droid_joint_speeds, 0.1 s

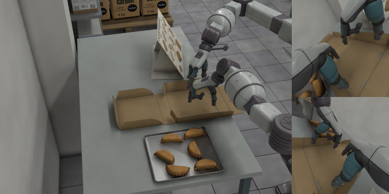R joints 138 73 -101 126 78 -45 24, 670 -220 100, 10 11 -99, 81 57 15, 72, tips 21 -5 153, 21 121 155, 9 54 93. L joints 125 31 -87 117 59 -75 63, 682 -81 76, 0 0 -100, -89 45 0, 68, tips 22 2 153, 21 -118 155, 8 -55 93. Torso joints 292. Base. Camera 1153 1310 1195, -11 -79 -60, -98 17 -5

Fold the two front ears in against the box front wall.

[0.04, -0.19, -0.01, -0.05, -0.32, -0.45, 0.64, 0.39, 0.000, 0.000, 0.000, 0.000, 0.000, 0.000, 0.000, 0.000, 0.000, 0.06, 0.04, 0.07, 0.06, 0.11, -0.06, -0.02, 0.43, 0.000, 0.000, 0.000, 0.000, 0.000, 0.000, 0.000, 0.000, 0.000, 0.000, 0.000, 0.000, 0.00]
